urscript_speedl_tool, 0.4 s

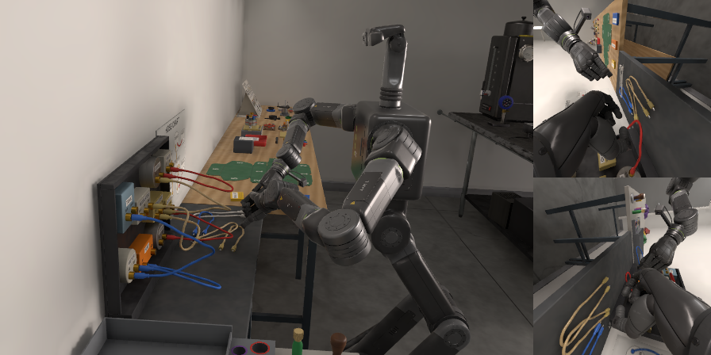R -16 578 1535, -70 71 -8, 10 -1 -99, 10, tips 17 29 106, 18 65 108, 7 44 74, -10 40 66, -21 40 59. L -49 568 1358, -71 69 12, -16 1 -99, 7, tips 18 -31 105, 18 -64 106, 6 -43 73, -10 -40 65, -21 -39 59. Base. Camera 1513, 1 29 96, 100 -4 0

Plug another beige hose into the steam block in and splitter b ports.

speedl(in_tool([-0.008, -0.067, 0.056, 0.31, 0.39, 0.36]), a=5) # right
rq_move(227) # right
set_thumb([0.000, 0.000, 0.000]) # right
set_index([0.000, 0.000, 0.000]) # right
set_middle([0.000, 0.000, 0.000]) # right
set_ring([0.000, 0.000, 0.000]) # right
set_little([0.000, 0.000, 0.000]) # right
speedl(in_tool([0.003, 0.019, -0.001, 0.02, 0.00, 0.02]), a=5) # left
rq_move(233) # left
set_thumb([-0.001, -0.001, 0.004]) # left
set_index([0.000, 0.004, 0.004]) # left
set_middle([0.000, -0.002, -0.001]) # left
set_ring([0.002, 0.000, 0.000]) # left
set_little([-0.002, 0.000, 0.001]) # left
set_base([0.000, 0.000, 0.000])
